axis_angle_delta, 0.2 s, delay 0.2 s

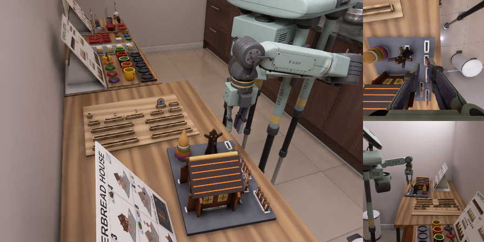R 522 201 133, 0 0 -100, -88 47 0, 18. Base. Camera 1081 579 618, -53 -61 -59, -77 64 3

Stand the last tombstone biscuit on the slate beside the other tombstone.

position: 0.2 -4.3 1.9; rotation: -0.02 0.03 1.00 13.1
base: 0.0 0.0 0.0
